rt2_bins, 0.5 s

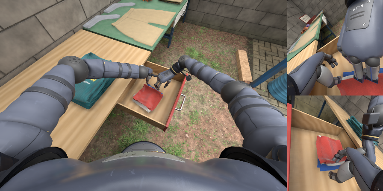R 552 -127 742, -3 8 -100, -32 94 9, 36, tips 15 21 124, 23 73 125, 6 72 125, -10 40 66, -21 39 60. L 619 -36 742, 3 -1 -100, -95 30 -3, 36, tips 15 -21 124, 24 -72 125, 6 -72 125, -10 -40 66, -21 -39 59. Base. Head 0 60. Camera 117 0 1379, 50 0 -87, 0 -100 0

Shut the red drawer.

0 126 127 158 136 130 103 158 128 128 128 128 128 128 128 128 128 128 128 128 128 128 128 128 128 158 125 121 122 160 128 128 128 128 128 128 128 128 128 128 128 128 128 128 128 128 128 128 128 128
